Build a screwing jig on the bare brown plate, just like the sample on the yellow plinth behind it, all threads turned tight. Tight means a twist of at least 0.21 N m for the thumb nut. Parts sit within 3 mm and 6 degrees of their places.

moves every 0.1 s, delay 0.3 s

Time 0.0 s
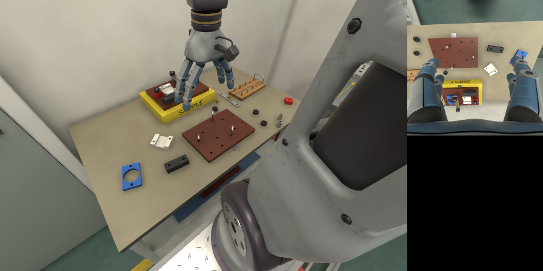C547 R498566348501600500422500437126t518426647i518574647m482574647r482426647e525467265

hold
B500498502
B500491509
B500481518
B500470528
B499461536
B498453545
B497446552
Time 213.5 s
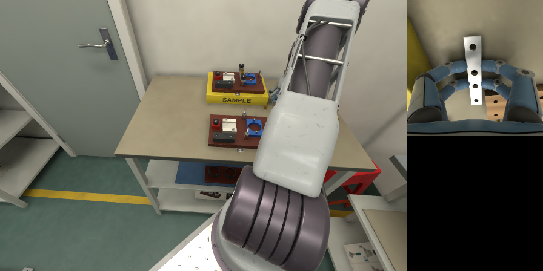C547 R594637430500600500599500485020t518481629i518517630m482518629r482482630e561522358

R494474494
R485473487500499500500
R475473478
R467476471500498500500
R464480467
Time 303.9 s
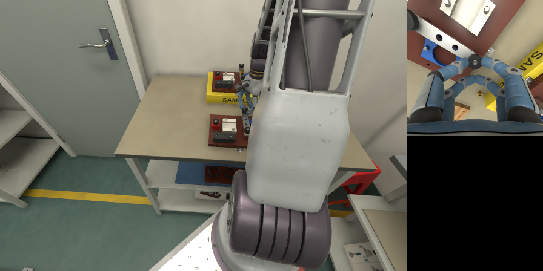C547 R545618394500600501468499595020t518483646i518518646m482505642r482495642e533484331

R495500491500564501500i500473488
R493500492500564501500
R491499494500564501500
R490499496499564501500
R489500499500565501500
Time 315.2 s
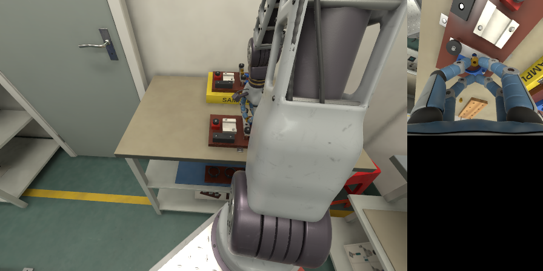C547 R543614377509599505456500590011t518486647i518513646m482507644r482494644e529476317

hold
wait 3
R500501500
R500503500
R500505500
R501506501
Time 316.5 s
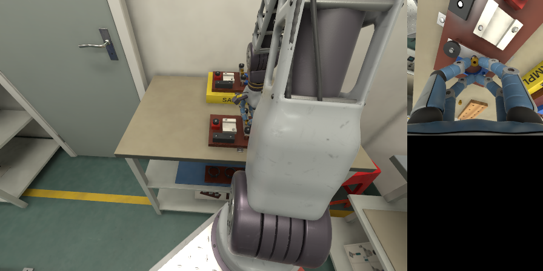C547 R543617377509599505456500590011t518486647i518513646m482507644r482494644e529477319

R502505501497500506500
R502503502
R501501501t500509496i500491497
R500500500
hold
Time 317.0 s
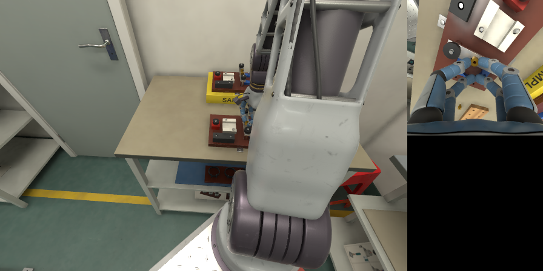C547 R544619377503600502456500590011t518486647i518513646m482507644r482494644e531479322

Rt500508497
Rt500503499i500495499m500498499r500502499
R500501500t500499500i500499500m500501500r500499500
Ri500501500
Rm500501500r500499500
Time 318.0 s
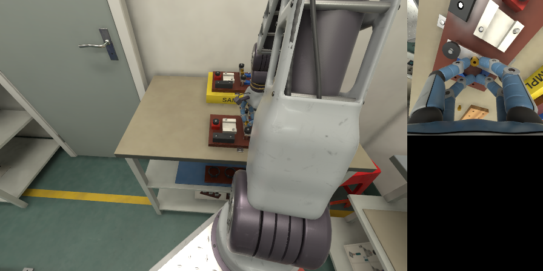C547 R544619377503600502456500590014t518484646i518515646m482508645r482492645e531479322

R500496500t500497500
R500491500t500499500i500501500m500502500r500498500
R500487500t500502500i500499500m500505501r500495501
R506485501500502500500i500498500r500495501
R516486502500505501500m500504501r500495501
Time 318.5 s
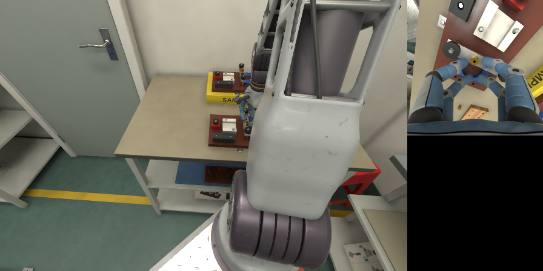C547 R544617377503600502456500590025t518480646i518521646m482512645r482488645e531478321

R530490504500508501500m500503501r500497501
R543495506500510501500m500502501
R550500506500512501500
R553504506500512501500
R553506506500511500500
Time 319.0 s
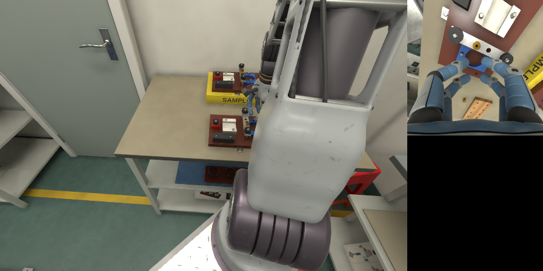C547 R554612378502600501465499594021t518482646i518519646m482518646r482482646e535477318

R553507507500510500500
R552508507500510500500
R551509507500511500500
R551511506500511500500
R551513506500511500500
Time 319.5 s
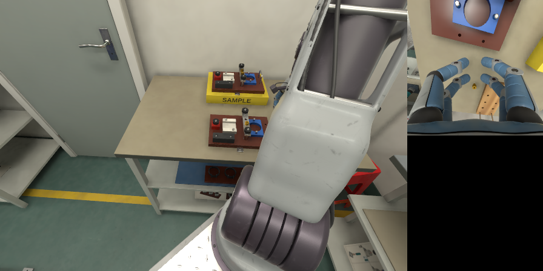C547 R580614381501600501484499599021t518482646i518519646m482518646r482482646e549483323

R546514505500510500500
R537514505500509500500
R526512503500507500500
R517511502500505500500
R509507501500503499500
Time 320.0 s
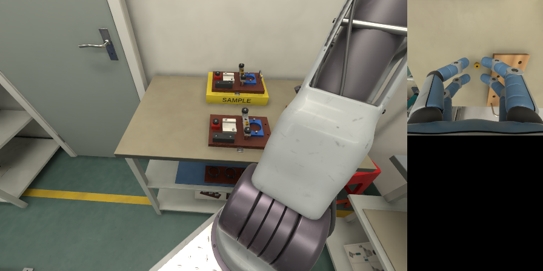C547 R604621384500600501502499600021t518482646i518519646m482518646r482482646e563492329

R503505501
R501502501
hold
hold
hold
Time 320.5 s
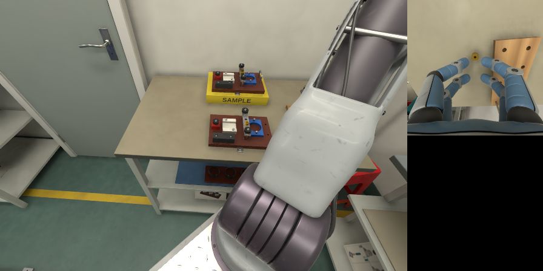C547 R608624385500600500507500600021t518482646i518519646m482518646r482482646e567495331

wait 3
R500505500
R500510500
R500515500
R501515500
R500513500
R500508500
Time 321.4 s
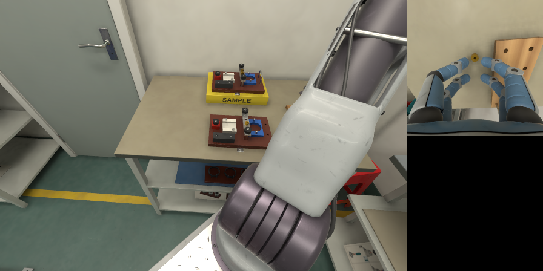C547 R608628385500600500507500600021t518482646i518519646m482518646r482482646e568497332

R500504500
hold
hold
hold
Rt500502500i500497500m500497500r500503500
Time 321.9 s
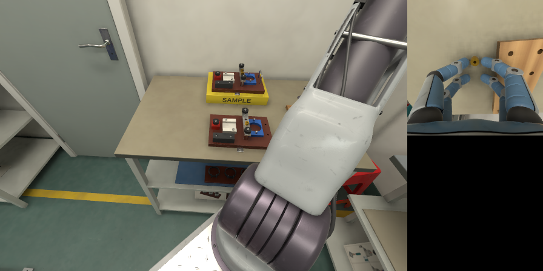C547 R609631385500600500507500600021t518482646i518519646m482518646r482482646e569499334

Rt500504500i500496500m500496500r500504500
Ri500496500m500496500r500504500
Rt500504500i500496500m500496500r500504500
Rt500504500i500496500m500496500r500504500
Rt500499500i500501500m500496500r500504500
Rt500502499i500495498m500496499r500503499
Rt500506498i500490496m500493497r500507497
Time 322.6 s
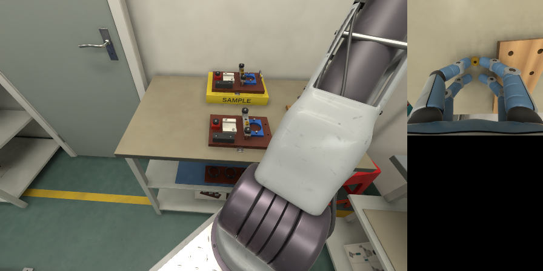C547 R609631385500600500507500600013t518486647i518515647m482513646r482487646e569499334

R500500500t500507497m500493496r500507496
R500498500t500508497i500490496m500494497r500506497
R500495500
R500493500
R498491500i500490497
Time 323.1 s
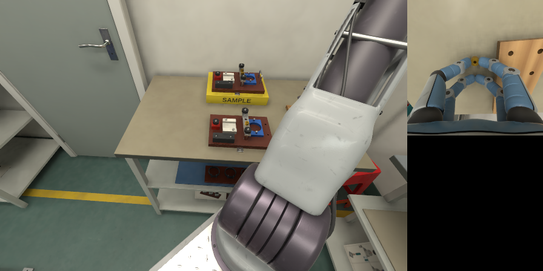C547 R609631385500600500507500600011t518487646i518514646m482506644r482493644e569499334

R496490500500502500500
R489488499500504500500
R481487498500506499500
R470485498499507499500
R461483497499509498500
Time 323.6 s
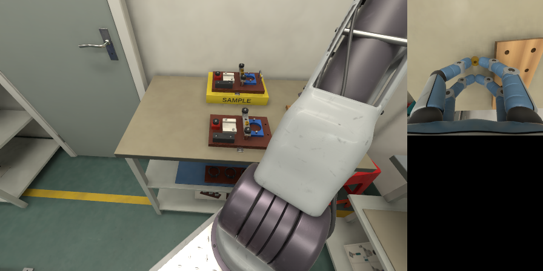C547 R607627385500600500509500600011t518487646i518514646m482506644r482493644e566496332

R454483497499510498500
R450485496500511498500
R450487497500511499500
R450488496499510499500
R450489496499510499500
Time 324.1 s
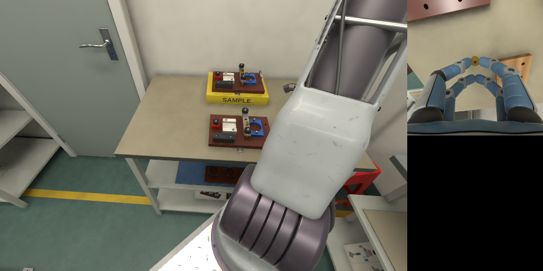C547 R587619383504600499525500597011t518487646i518514647m482506644r482493644e553487327

R449490496499510499500
R449491496499511499500
R449493497499511499500
R452496497499510499500
R459499497499509499500
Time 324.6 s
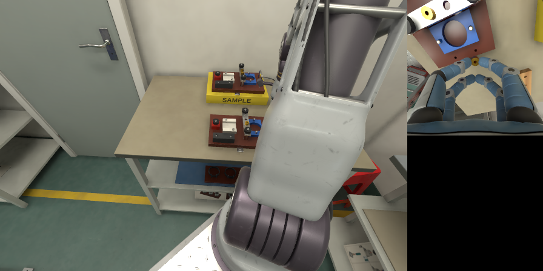C547 R562613381507600497542500591011t518487646i518514647m482506644r482493644e538480323

R471502498499508500500
R482505498499506500500
R490505499
R495504500500501500500
R498502500
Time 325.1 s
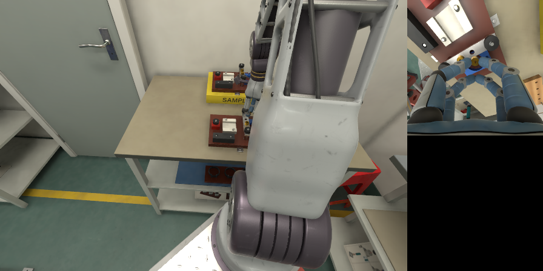C547 R544613380508600495555500584011t518487646i518514647m482506644r482493644e530479322

R500502500
hold
hold
hold
hold
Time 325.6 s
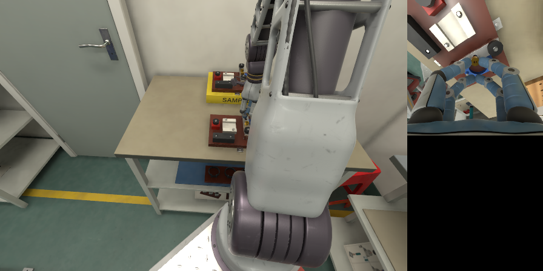C547 R543615380508600495556500583011t518487646i518514647m482506644r482493644e529479323

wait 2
R500501500
R501503499
R502505499
R502506499
R501505500
R500504500
R500503501
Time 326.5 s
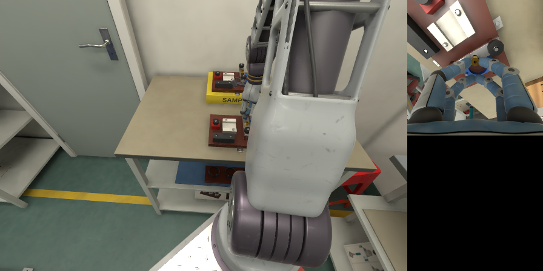C547 R544616380508600495556500583011t518487646i518514647m482506644r482493644e530480324

R499503500501500501500
R500504499503500503500
R502504498504500504500
R502502499503500503500
hold
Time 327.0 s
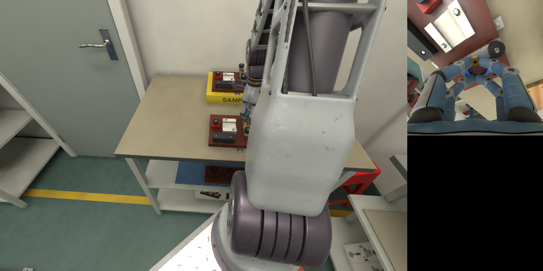C547 R544618380507600496555499583011t518487646i518514647m482506644r482493644e530480325

R500500500
hold
Rt500506498
Rt500503499i500496498m500499499r500502499
R500501500t500500499i500501500m500501500r500499500
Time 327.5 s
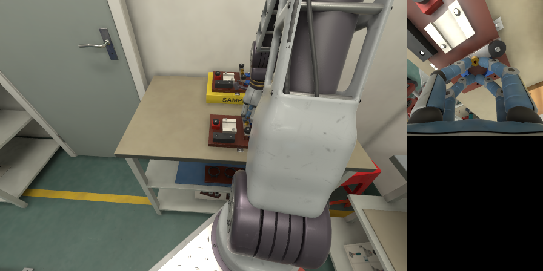C547 R544619379504600499556499583011t518487646i518514647m482506644r482493644e531480324

Rt500499500
Ri500501500m500501500r500499500
Rt500499500i500501500m500501500r500499500
Rt500498500i500502500m500502500r500498500
Rt500496500i500504500m500503500r500497500
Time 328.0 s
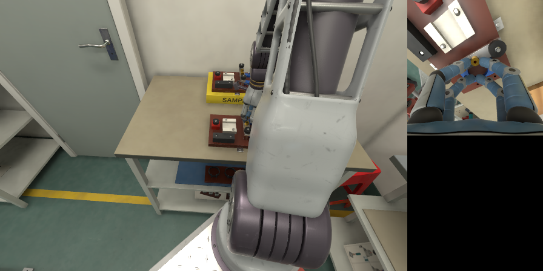C547 R544619379504600499556499583014t518486646i518515647m482508644r482492644e531480324

Rt500496500i500504500r500497500
R500498500t500496500
R500495500i500501500
R500491500t500499500i500499500
R500487500t500501500
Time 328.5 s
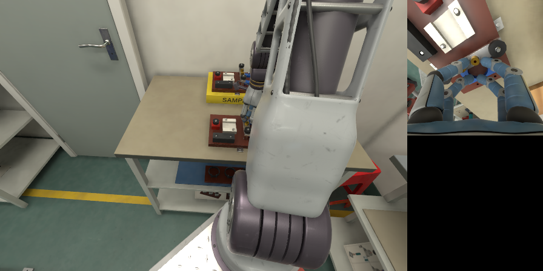C547 R544619379504600499556499583022t518482646i518519646m482511644r482489644e531480324

R500489500t500502500m500504501r500496501
R500494500m500506502r500495502
Rt500500501m500506502r500494502
hold
Rm500503501
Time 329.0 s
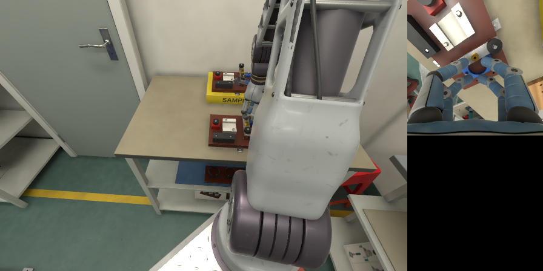C547 R544614379504600499556499583020t518482646i518518646m482514645r482486645e531478321

Rt500498500i500503500m500504501r500496501
R500497500t500494499i500506500m500507500r500493500
R501494500t500491500i500509500m500510500r500490500
R505492501500499500500t500489500i500511500m500511500r500489500
R511492503500498500500t500489500i500512500m500512500r500488500
R520492506500496500500t500489500i500512500m500512500r500488500
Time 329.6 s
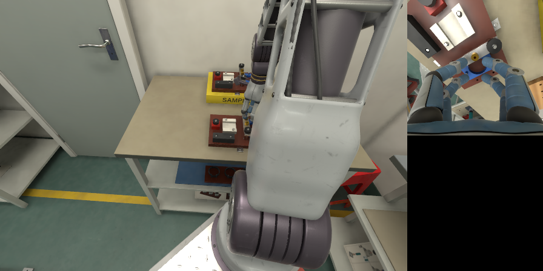C547 R544613379504600499556499583031t518476646i518523646m482523646r482477646e531478320

R530493508500494501500t500489500i500512500m500512500r500488500
R542494511500492501500t500491500i500510500m500510500r500490500
R551494513500491500500
R555495514500491500500
R555496514500492500500
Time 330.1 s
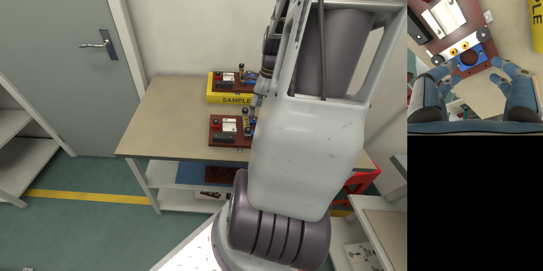C547 R556609383503600499549499587065t518459647i518540647m482540647r482460646e536478320

R555497515500493500500
R555498514500493500500
R555500514500492500500
R555500514500492500500
R555500515500493500500
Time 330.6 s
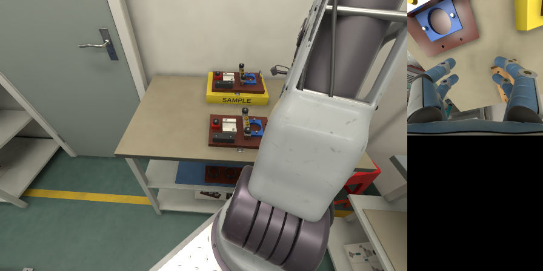C547 R583607390502600499536500593071t518457647i518543647m482543647r482457646e549484325

R555500514500493500500
R555501514501492500500
R555502514501492499500
R555503515500492499500
R554504515500492500500
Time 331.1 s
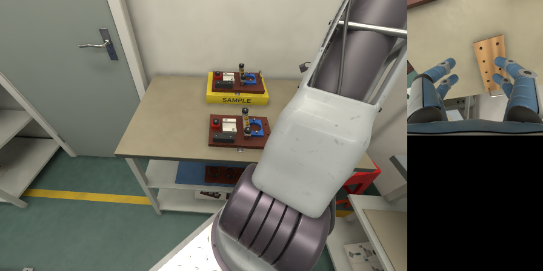C547 R611608397501600499523500597071t518457647i518543647m482543647r482457646e564494332

R554505514500492500500
R552505513501492500500
R545507512501493500500
R535507509501494500500
R523507506500495500500
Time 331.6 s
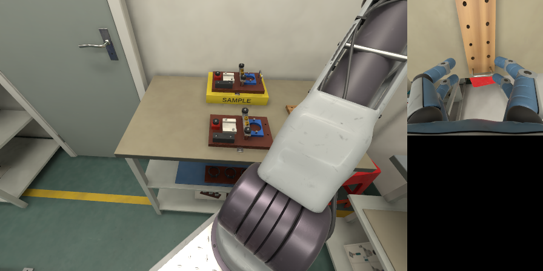C547 R638610403500600500509500600071t518457647i518543647m482543647r482457646e579511338

R514506504
R507505502
R503503501
hold
R500501500
